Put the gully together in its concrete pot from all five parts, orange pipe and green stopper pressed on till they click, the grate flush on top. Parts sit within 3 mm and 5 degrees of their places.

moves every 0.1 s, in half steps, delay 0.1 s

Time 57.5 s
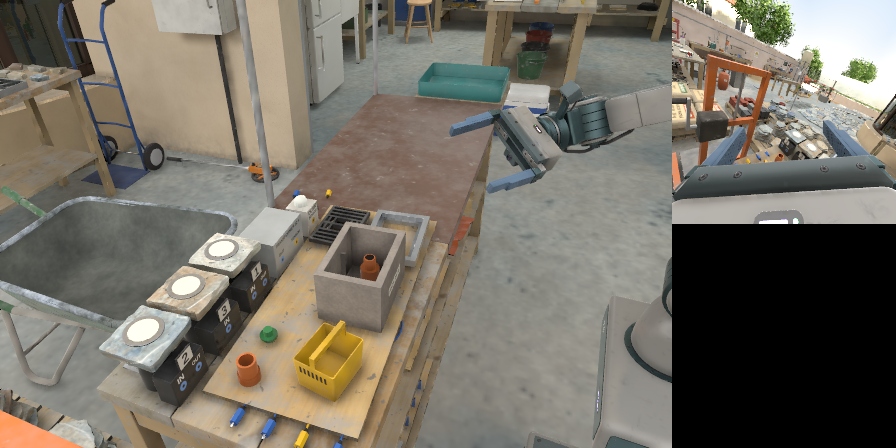C535 R549595428407507465465457583110e669561399

hold
B505500503
B516500511
B532501522
B546501532
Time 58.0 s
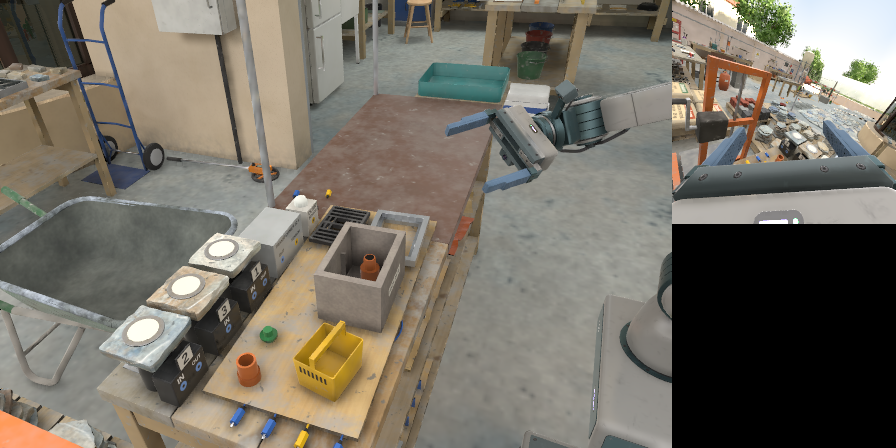C535 R546595428407507463464456583110e667561400

B555502537
B557502538
R500500498 B554502536
B545501529
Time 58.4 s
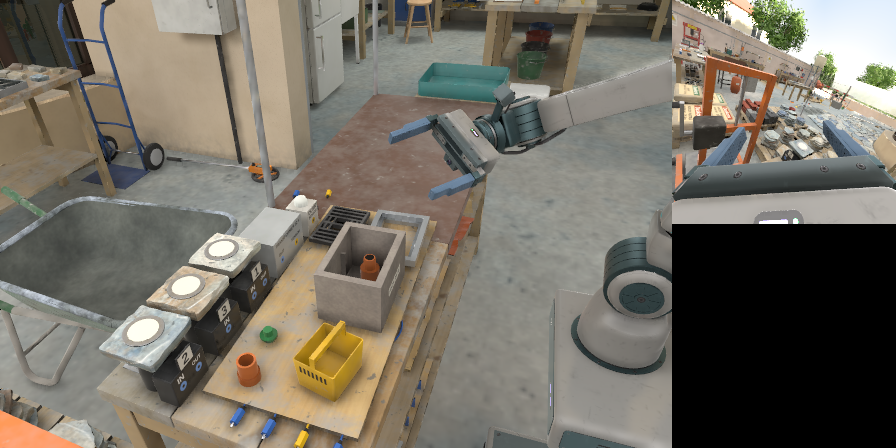C535 R522596424412507453455457578110e648561409

B531501520
B515500510
hold
R504498501
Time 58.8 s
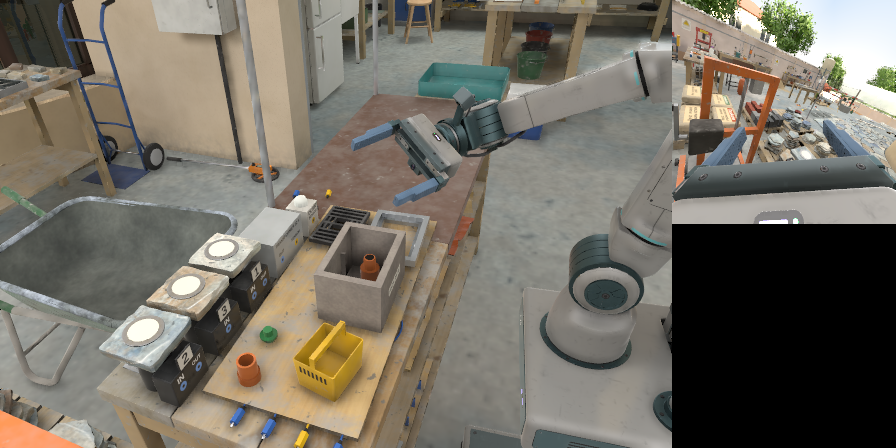C535 R511596421414507449451457576110e634561414

hold
hold
hold
hold
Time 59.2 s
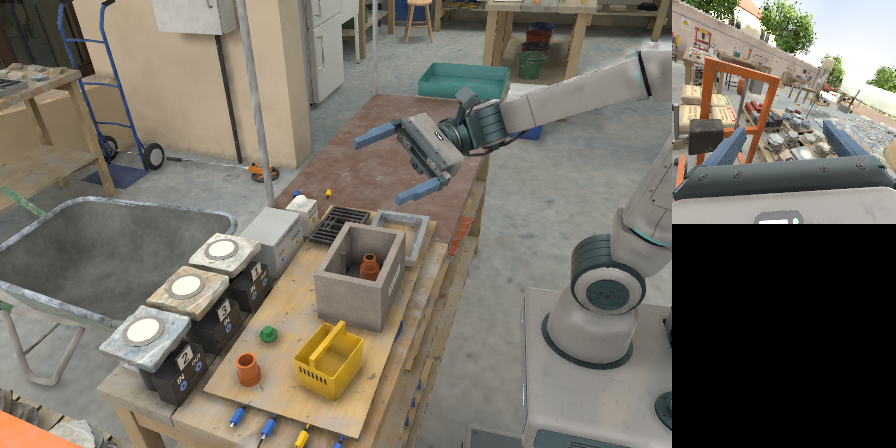C535 R511596422414507449451457576110e635561414

R490510500503498495500
R475522500505494487500
R459538500510492478500
R446550501514490470500
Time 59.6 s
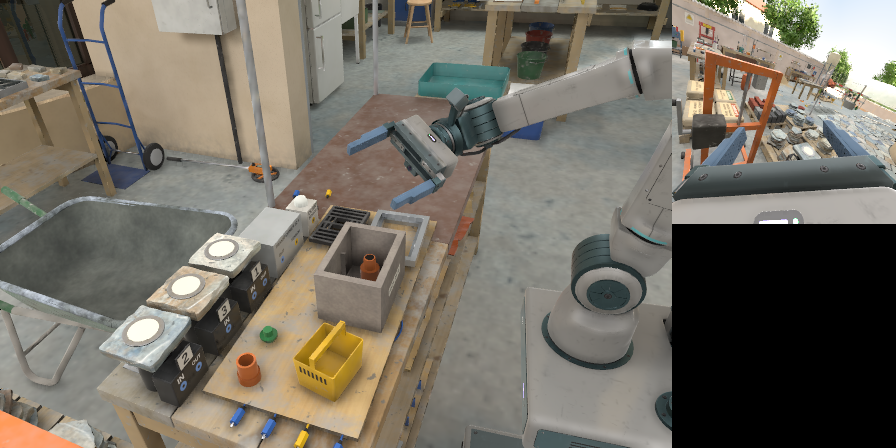C535 R508599422416514447447458573110e632560415

R440556502518488467500
R437560503518488467460
R439562505518488467460
R439564505520488468472
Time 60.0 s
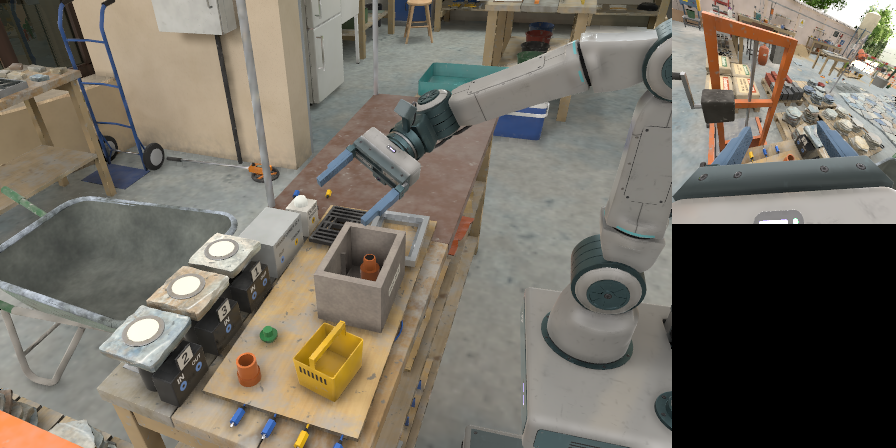C535 R495611422427539444432464563077e616558421

R437566505522490468500
R435570505522490468500
R434572502522490470500
R433576504524490471500
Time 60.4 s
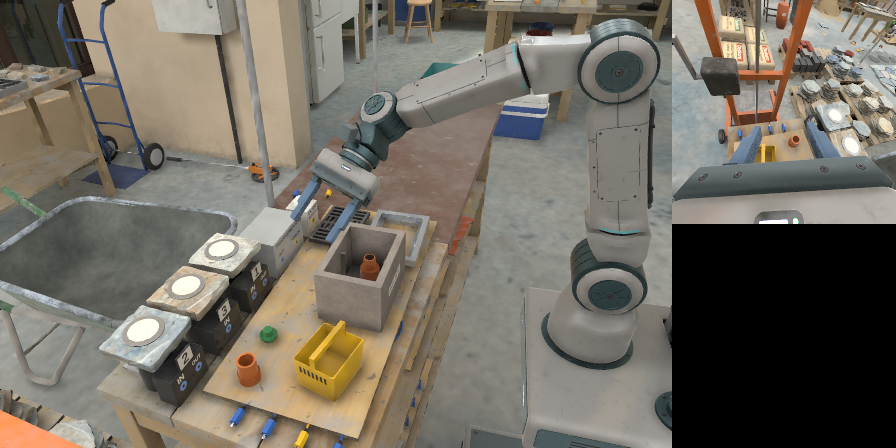C535 R482625423444563446419472552064e596560427

R434578500526490471500
R435580498526490471500
R437584497525492473500
R439588497527492474500
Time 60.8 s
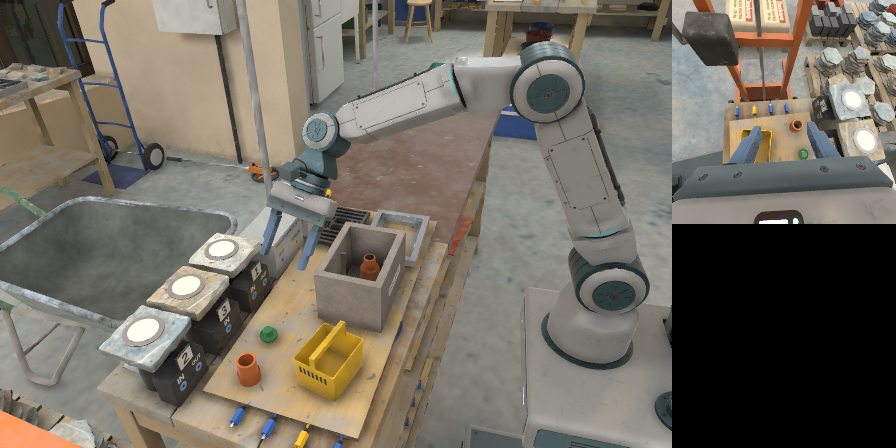C535 R468641424463582456411482542064e574567430

R442588494529494474500
R442590492529496474500
R447590491531496477500
R451592492532498477500
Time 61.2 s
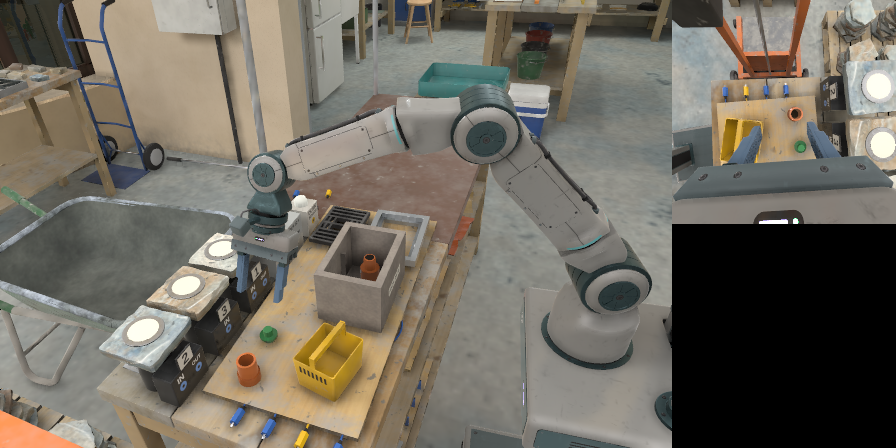C535 R455660422482594473407493536064e552581426

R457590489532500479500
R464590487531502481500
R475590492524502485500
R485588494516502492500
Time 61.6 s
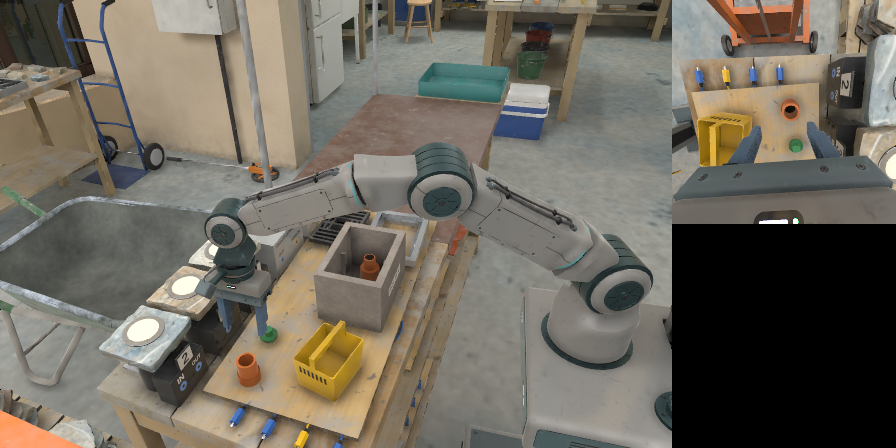C535 R446679420497600495406499535064e535600417

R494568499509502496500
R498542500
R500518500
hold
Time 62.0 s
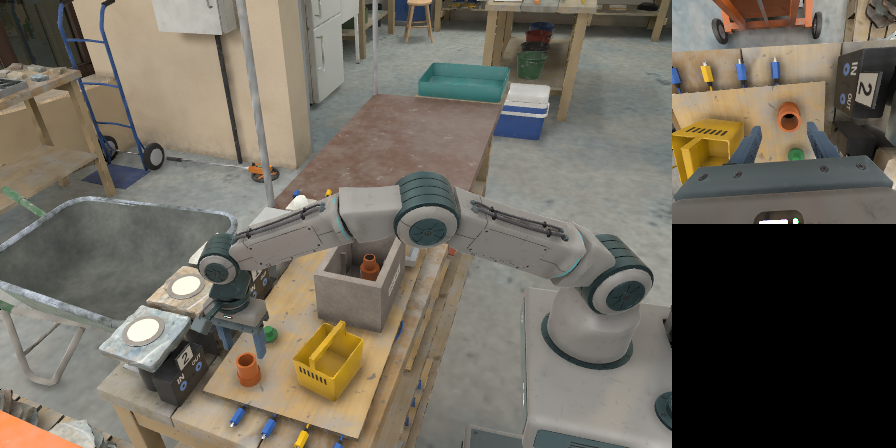C535 R445692420500600500407500536064e529610413

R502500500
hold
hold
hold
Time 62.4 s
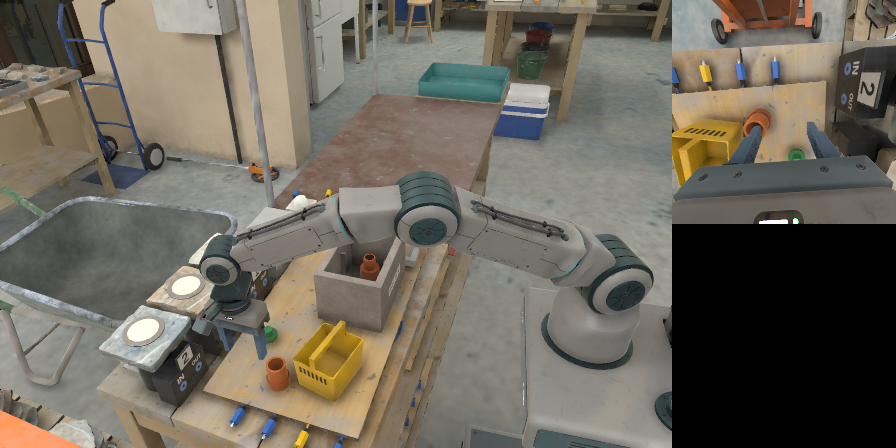C535 R445692420500600500407500536064e529610413

hold
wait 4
R506496500500494500500
R513494499500486500500
R515492498500476500500
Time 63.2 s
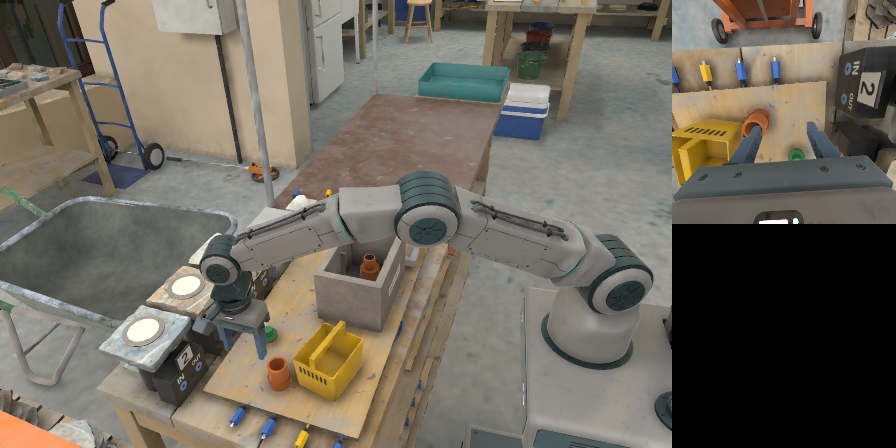C535 R446692420500600500406500534064e530609413

R517494498500468500500
R517494498500464500500
R518494500500464500500
R517494498498464500500
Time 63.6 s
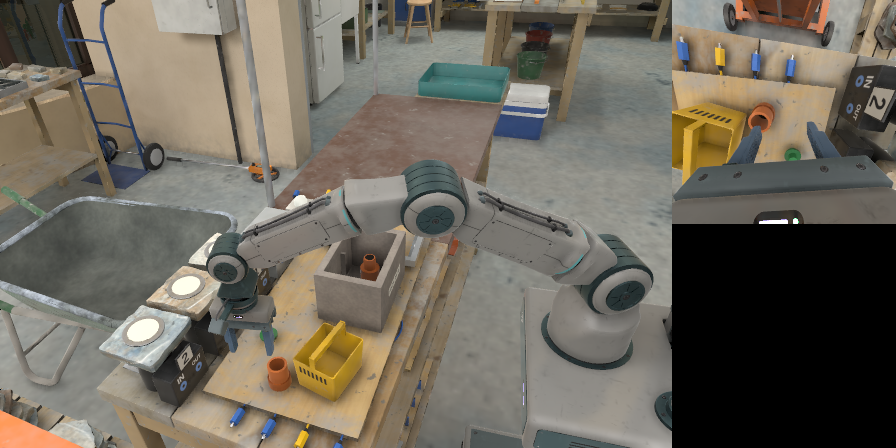C535 R449691419500600501401500514064e532605414

R517494498498462500500
R517494498500462500500
R519496499500464500500
R519498499500464500500
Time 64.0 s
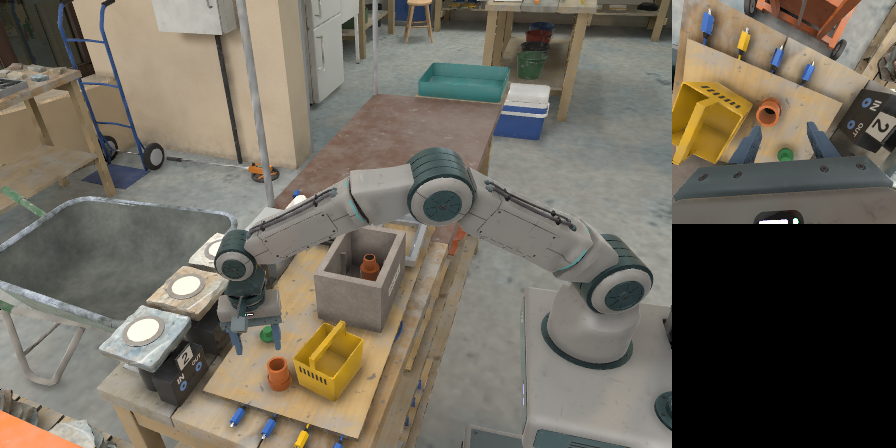C535 R453690419500600500401500486064e535600415

R517498498500464500500
R517500498500464500500
R517502498498464500500
R516506500498464500500
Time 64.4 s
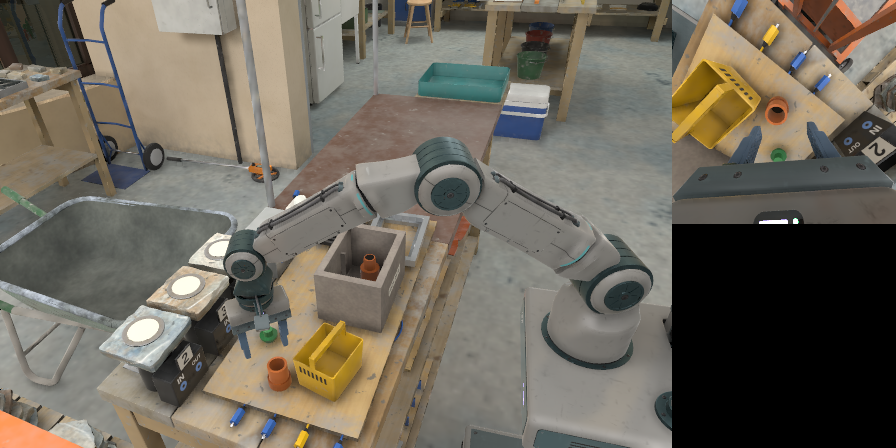C535 R456690418500600500408500461064e537597417

R515510499500464500500
R511510499500466500500
R507512498500468500500
R504510501500478500500
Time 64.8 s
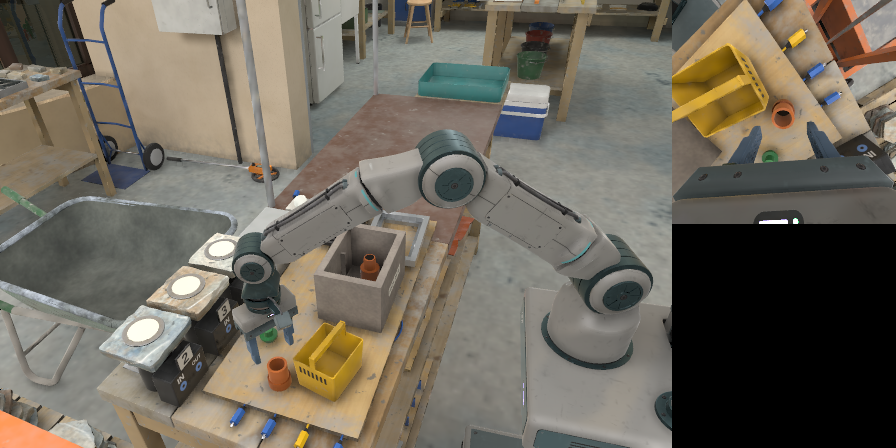C535 R459691418500600500421500438064e539595419

R502508500500486500500
hold
hold
hold
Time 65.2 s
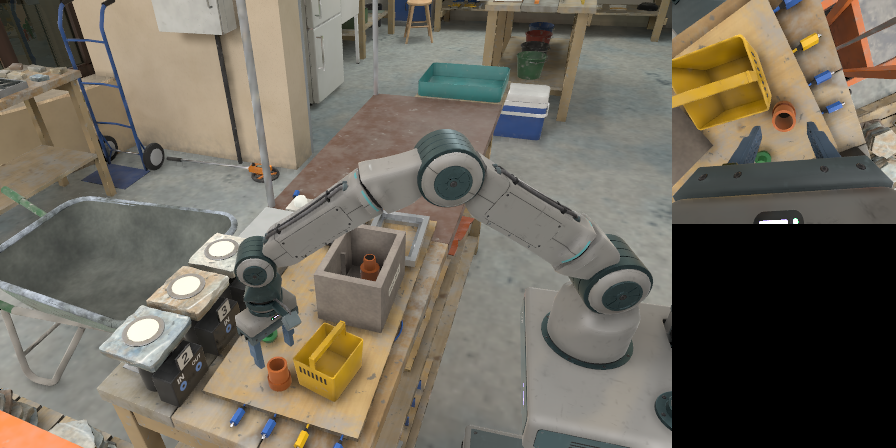C535 R460693418500600500429500429064e538595420

hold
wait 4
R500520502
R500540502
R500554502
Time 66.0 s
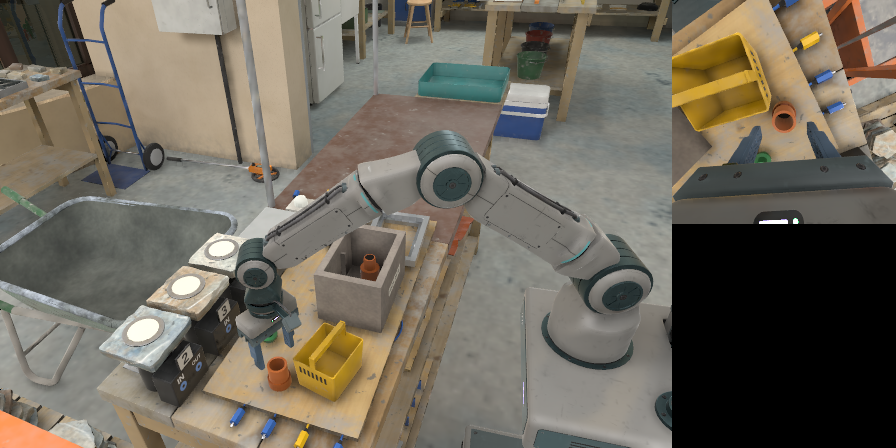C535 R460696418500600500429500429064e538596420

R500554500
R500544500
R500532500
R500514500
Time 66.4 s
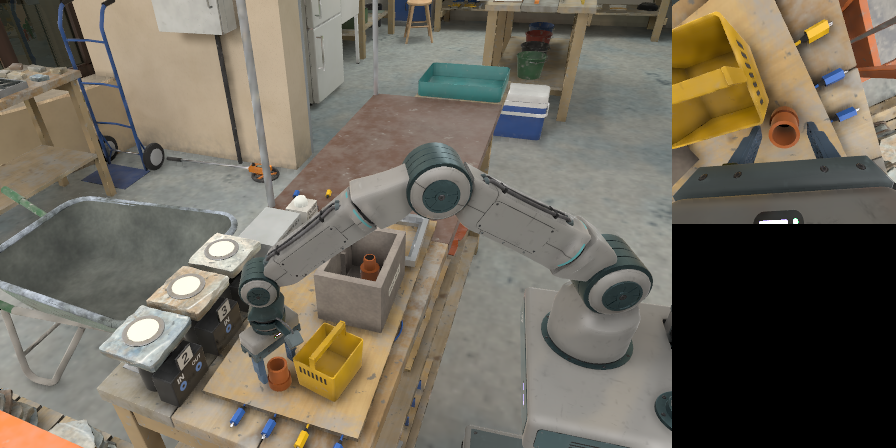C535 R459706418500600500429500429064e534601420

hold
hold
R500500500
R500500500500500500460
R500500500500500500460
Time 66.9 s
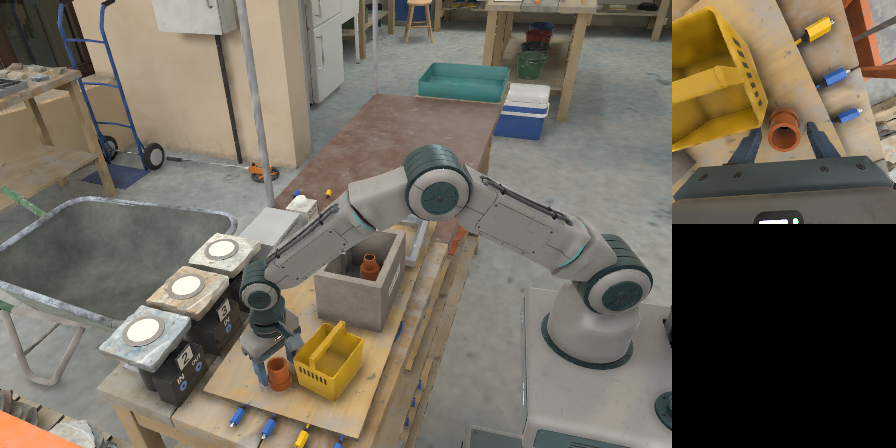C535 R459707418500600500429500429064e534602420

R500500500500500500460
R500500500500500500490
R500496500500500500490
R500482500500500500490
R500460500
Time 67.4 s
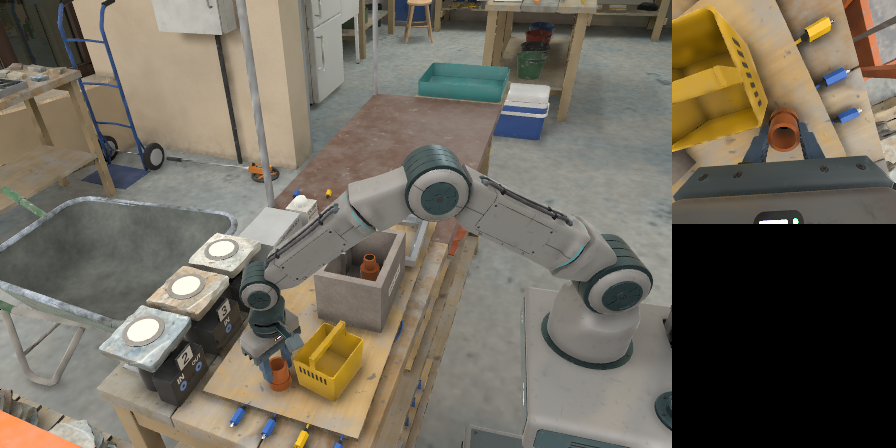C535 R459707418500600500429500429039e534602420

R500428500
R501404502
R506394508500504500500
R512398519500508500500
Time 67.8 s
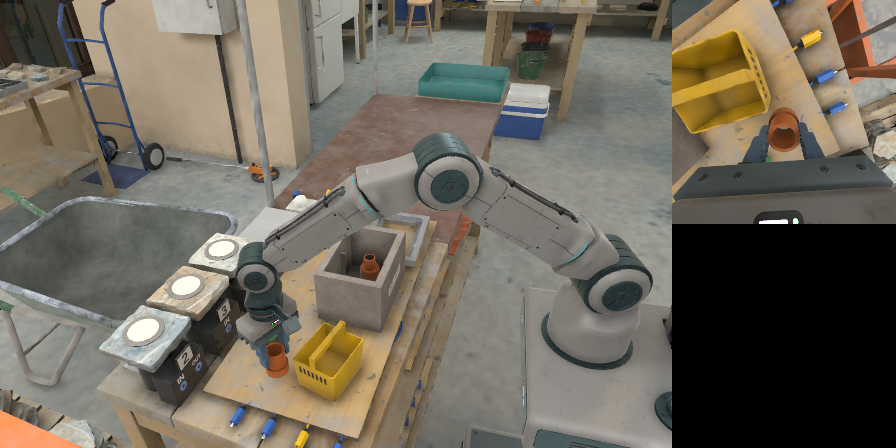C535 R460693418500600500429500429039e538595420

R525410539500516500500
R539424557500522500500
R553442571500526498500
R556456580500526498500
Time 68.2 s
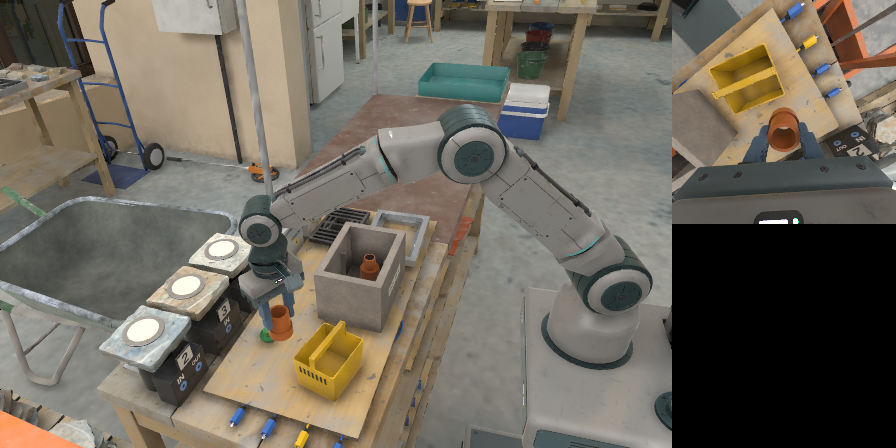C535 R465674426499600500422500437039e547585422

R559470585500528500500
R561478587500528500500
R561484585500526500500
R561490587500526498500
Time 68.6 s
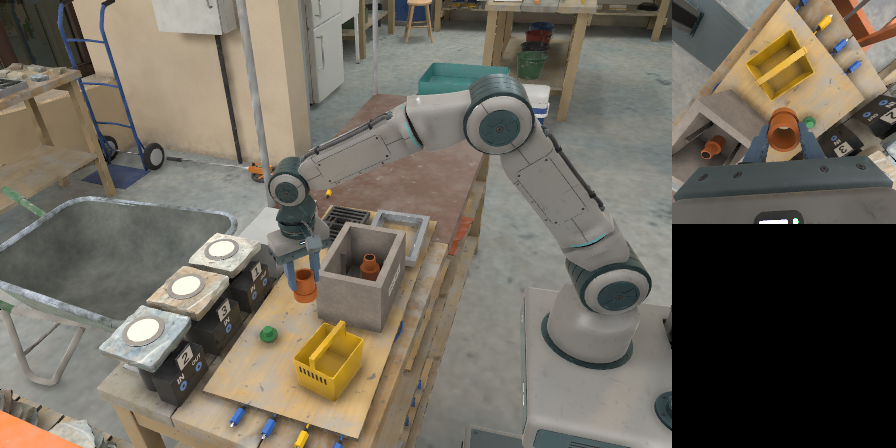C535 R477667443499600500411499454039e558577427

R563494588500528498500
R562496590500528500500
R563500588500526500500
R563504588500526500500
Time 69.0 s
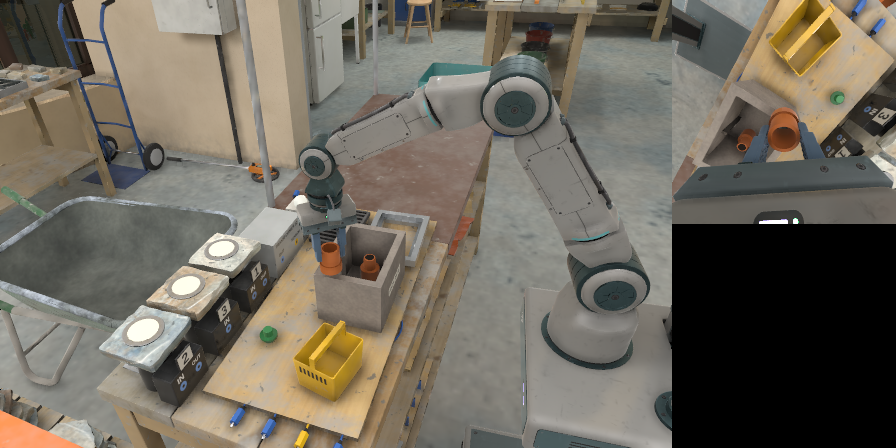C535 R491665461500600500404500473039e566572432

R561506587500528500500
R561506587500528498500
R558508582500526498500
R552510573500522500500
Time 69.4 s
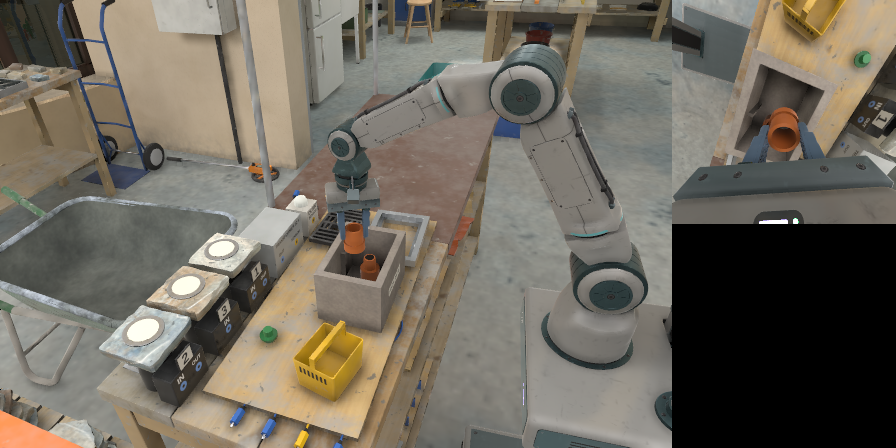C535 R504667480500600500400500492039e571570437

R538508553500516500500
R522504534500510500500
R509502515
R503500505
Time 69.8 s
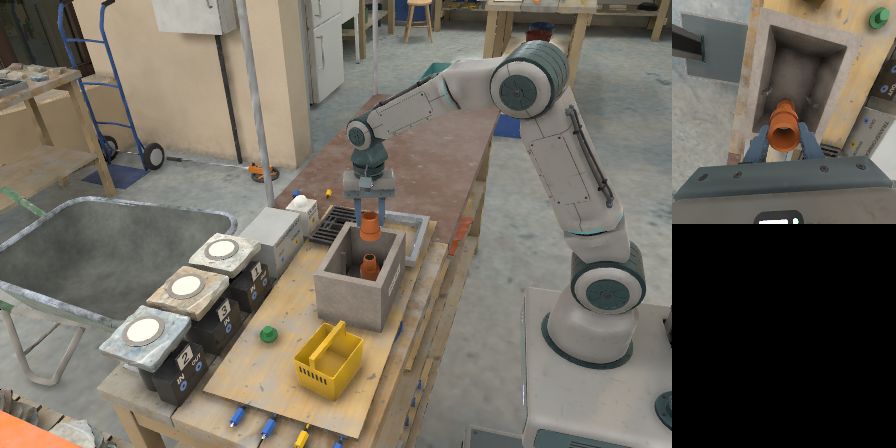C535 R512668491500600499400500505039e572570441

hold
hold
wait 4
R497514505
R491532512
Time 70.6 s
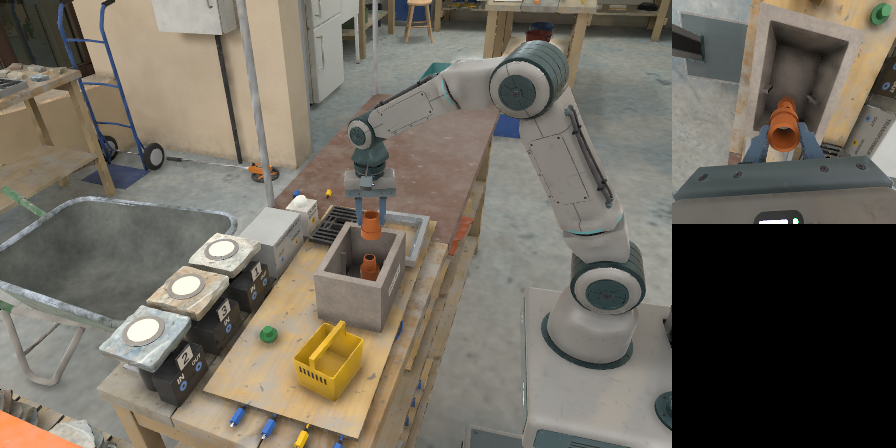C535 R513668492500600500400500505039e572570441

R491558512
R494572507
R500568500
R502556500
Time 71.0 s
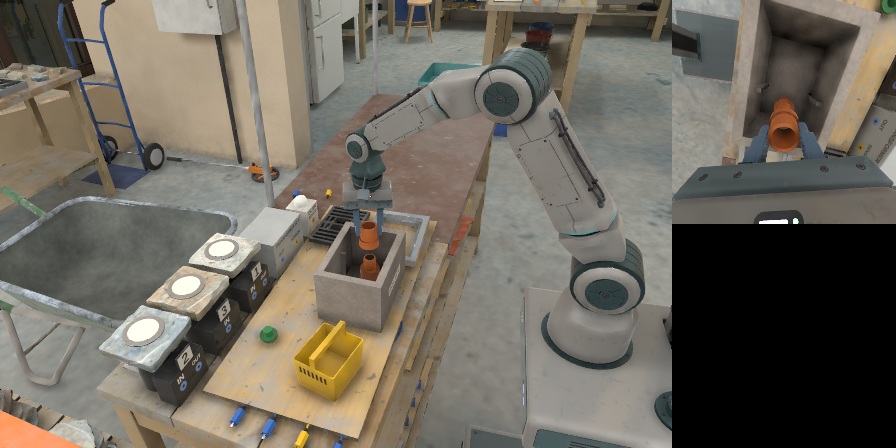C535 R511679494500600499400500505039e567574444

R502542500
R500534500
R500528500
R500528500
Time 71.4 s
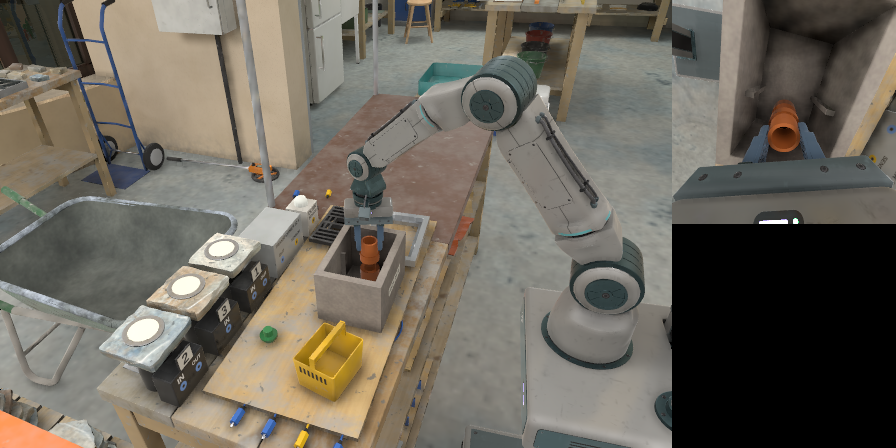C535 R511689494500600500400500505039e563577447

R500528500
R500526500
R500526498
R500524500
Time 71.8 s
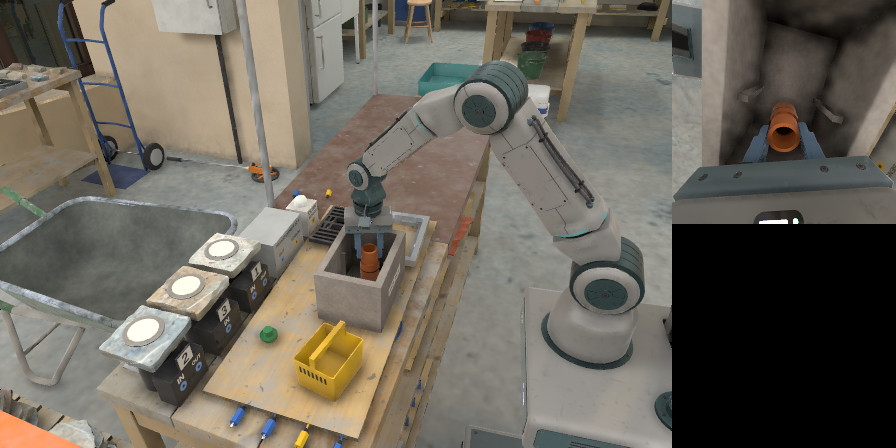C535 R511695494500600500400500505039e560580448

R500534500
R500540500500500498500
R500540498
hold
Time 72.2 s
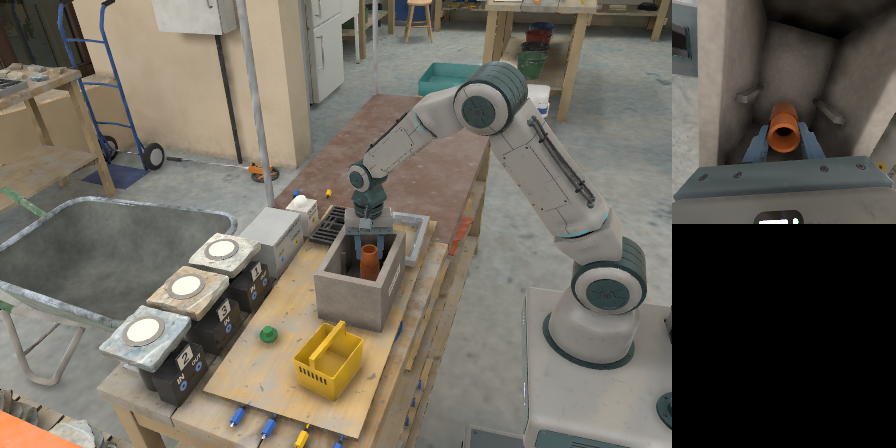C535 R511695494499600500400499505040e560580449

hold
R500526498
R500514500
R500506500500500500500
R500498500
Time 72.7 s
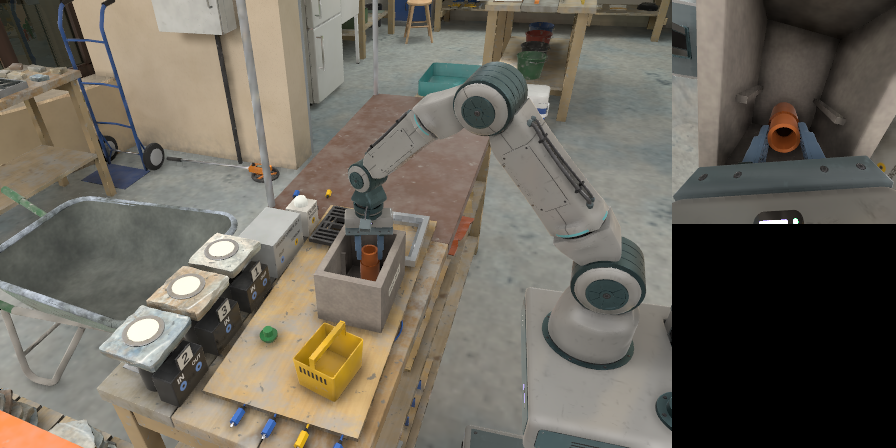C535 R511695494499600500400499505039e560580448

R500496500
hold
hold
R500496500500500500513
hold
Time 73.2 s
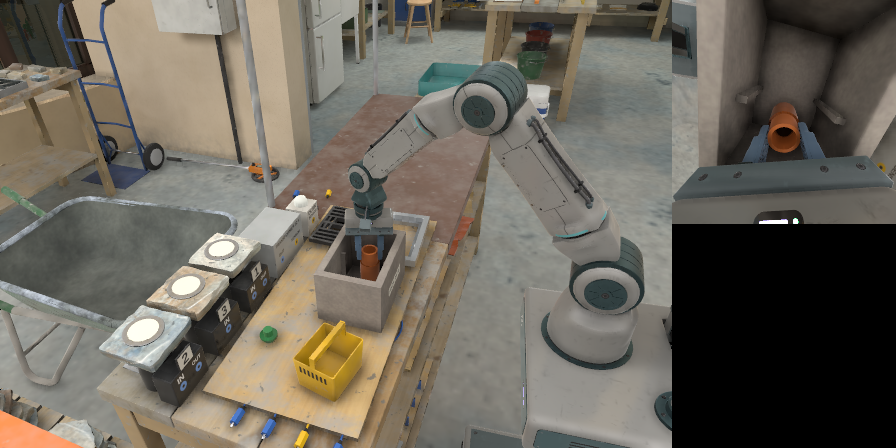C535 R511695494499600500400499505039e560580448

hold
hold
R500490500
R500472498
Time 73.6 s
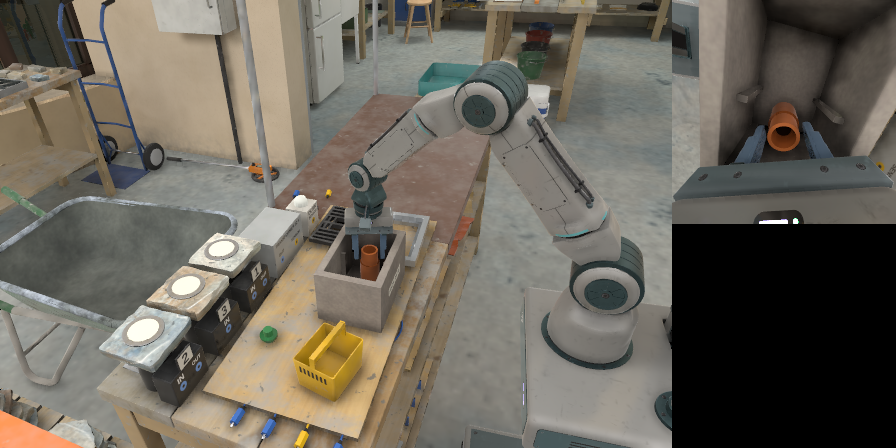C535 R511695494499600500400499505052e561579448

R499444498
R499416498
R481414487502494500500
R449438463505484503500
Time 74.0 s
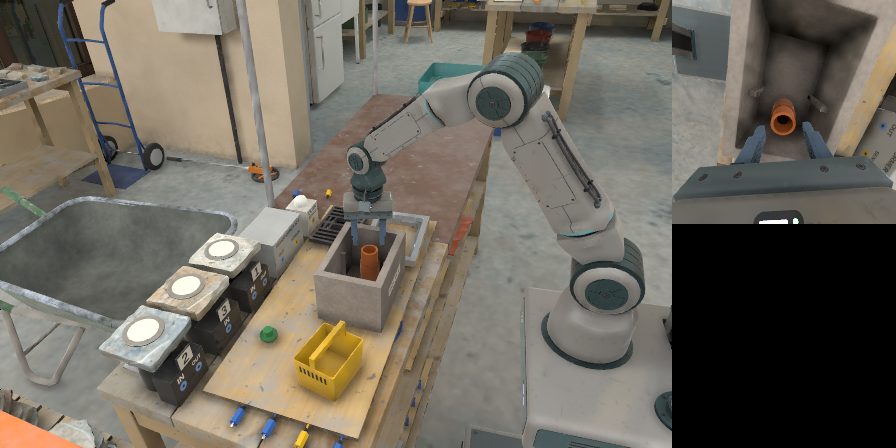C535 R511681494499600501400499504052e565575445

R425466444509476504500
R418482439513470505500
R416488438513466505483
R416494438513464505500
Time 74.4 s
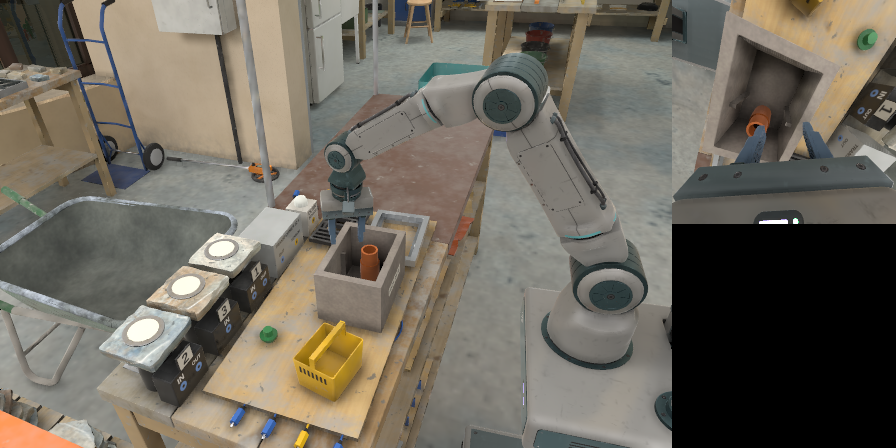C535 R496674483495600507401496486047e565574438

R416500438513464505500
R416504438515466508500
R418506439515466508500
R418510439513466507500
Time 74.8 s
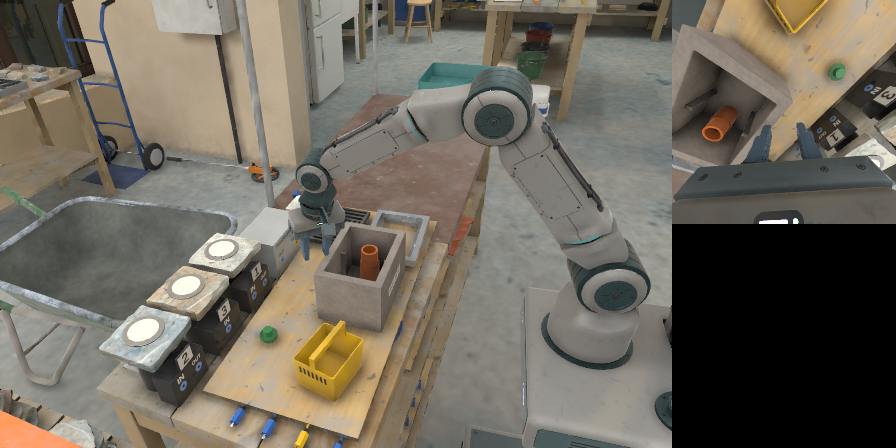C535 R478674470488598515408495461035e559577432

R418516439513464507500
R418524441513464507500
R423536444515466506500
R429550447515466506500
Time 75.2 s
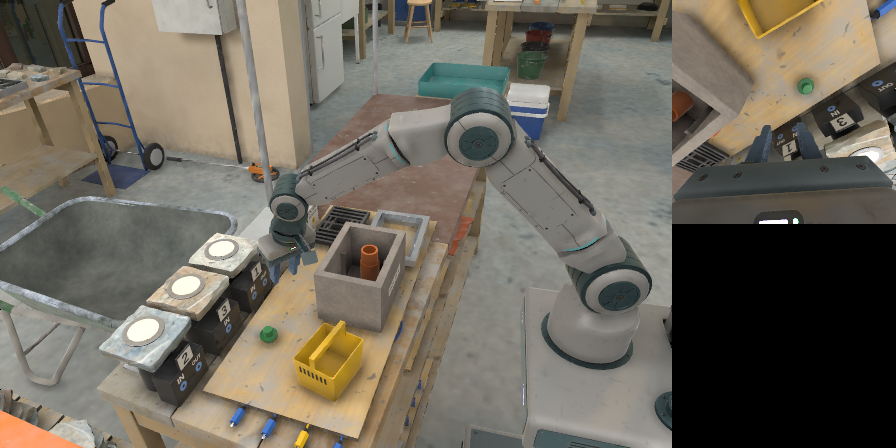C535 R461678457480596521422497438035e551582427

R445564457513468507500
R467574475509476506500
R487570493505486503500
R496552499
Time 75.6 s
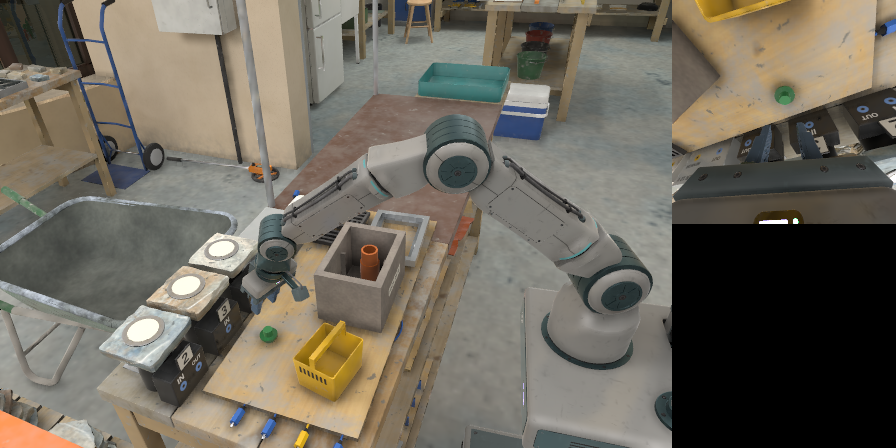C535 R451692450472593524436500424035e542591422

R500530500500498502500
hold
R502502500
hold
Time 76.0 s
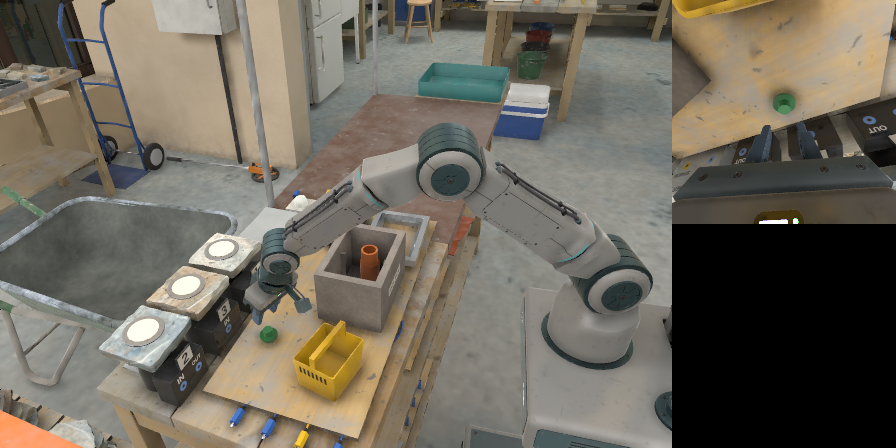C535 R450697449471593524437500422035e539594422

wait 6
R499518498
R499534498
R499546498
R500544498
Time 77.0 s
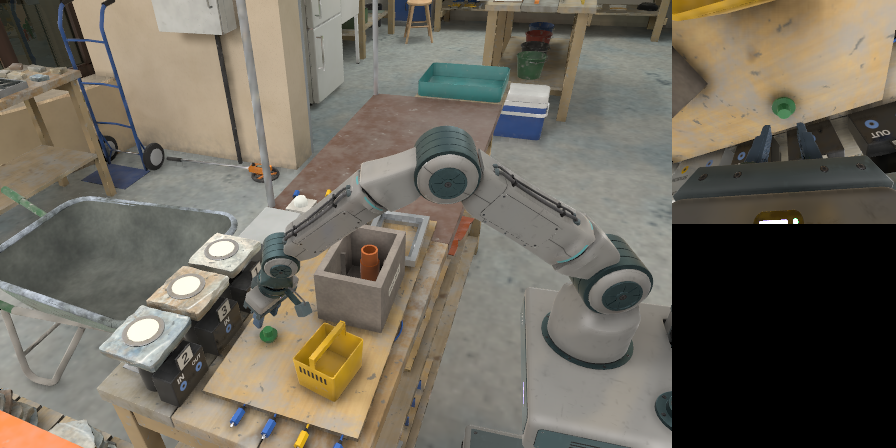C535 R450701449471593523437500423035e538596422

R500538500
R500526500
hold
hold
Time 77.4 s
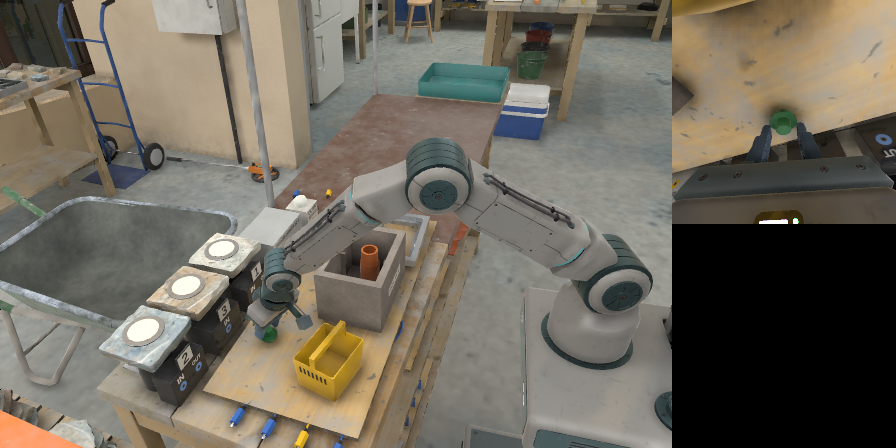C535 R450709449471593523437500422035e535600421

hold
R500500502
hold
R500500502
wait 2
R500500500500500500464
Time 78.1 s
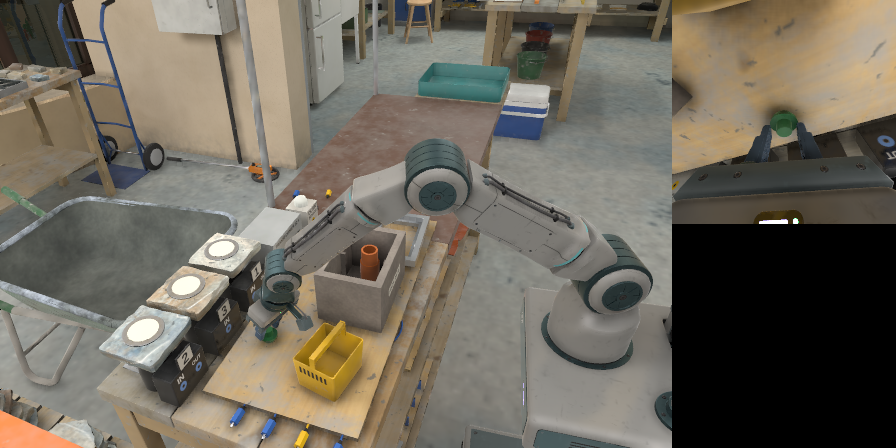C535 R450709449471593523437500422035e535600422

hold
hold
hold
R500496500
R500478500
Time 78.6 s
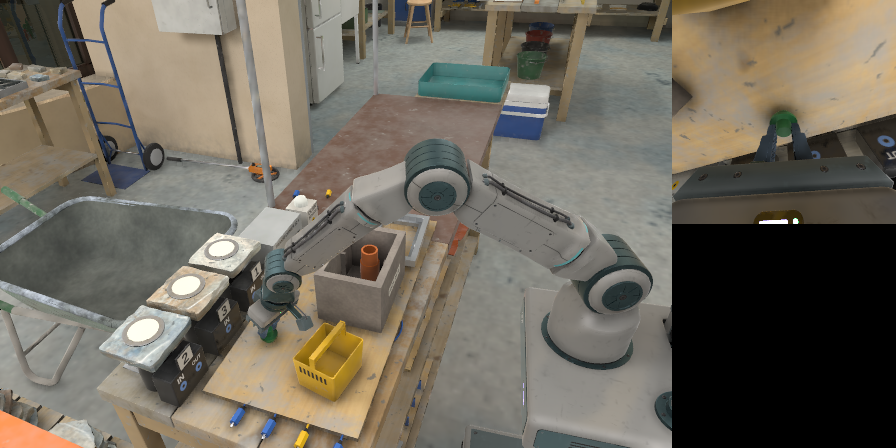C535 R450709449471593524437500422020e535600422

R500454500
R502422500e528462511
R501400502
R510390509500506498500
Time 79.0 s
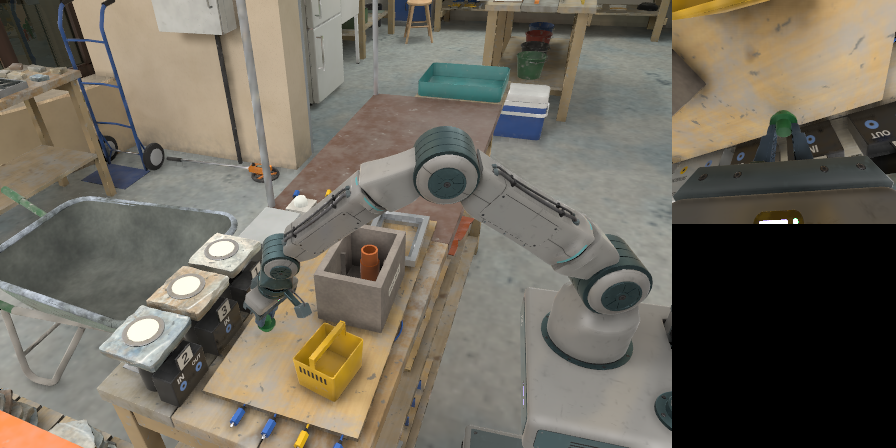C535 R450697449471593524437500422020e538595422

R522392518500514498500
R545406534500522500500
R564424551500528500500
R579446563500530500500
